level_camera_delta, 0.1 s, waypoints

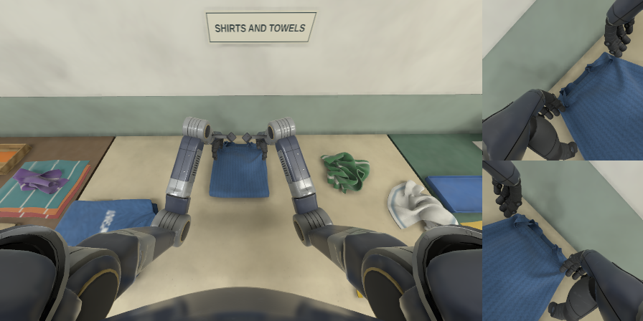R 91 563 446, 2 99 -11, -17 11 98, 57, tips 15 11 124, 21 83 126, 4 83 125, -13 84 121, -28 85 109. L -104 563 448, -2 99 -11, -18 -11 -98, 57, tips 15 -11 124, 21 -83 125, 4 -83 125, -13 -84 122, -27 -85 109. Base. Head 0 54. Camera 1482, 0 82 58, 100 0 0

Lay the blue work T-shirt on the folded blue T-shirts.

R500501431507500502499t500500500i500500500m500500500r500499500l500500500 L499499432507500498501t500500500i500500500m500500500r500500500l500501500 B500500500 E505500
